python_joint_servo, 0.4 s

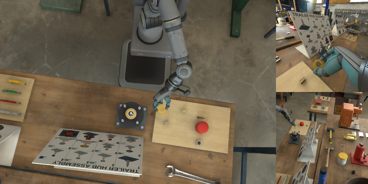R joints -19 5 7 118 115 -50 -24, 508 76 132, 60 15 -79, 25 -97 0, 20, tips 13 16 105, 13 61 105, 5 38 53. Torso joints 503. Base. Camera 685 -26 1172, -23 -1 -97, -8 100 1
arm.servo_j([-0.337, 0.085, 0.122, 2.066, 2.011, -0.877, -0.413])
arm.gripper.move(0.020)
arm.move_thumb(0.013, 0.016, 0.105)
arm.move_index(0.013, 0.061, 0.105)
arm.move_middle(0.005, 0.038, 0.053)
torso.move(0.503)
base.move(0.000, 0.000, 0.000)

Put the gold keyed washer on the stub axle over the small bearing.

arm.servo_j([-0.163, -0.003, -0.028, 2.042, 2.093, -0.694, -0.726])
arm.gripper.move(0.005)
arm.move_thumb(0.015, 0.028, 0.103)
arm.move_index(0.013, 0.049, 0.103)
